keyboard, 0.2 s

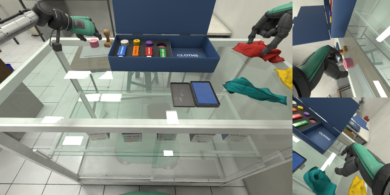R 352 202 400, -14 99 -2, -13 0 99, 33, tips 15 14 125, 15 80 125, 7 43 74, -10 40 66, -21 39 59. L -262 292 638, -11 71 70, -99 1 -16, 37, tips 15 -11 125, 16 -82 126, 6 -44 74, -10 -41 66, -22 -39 60. Base. Head 0 44. Camera 336, 0 75 66, 100 0 0

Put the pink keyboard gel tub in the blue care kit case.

L> a1 f7 w4 x1
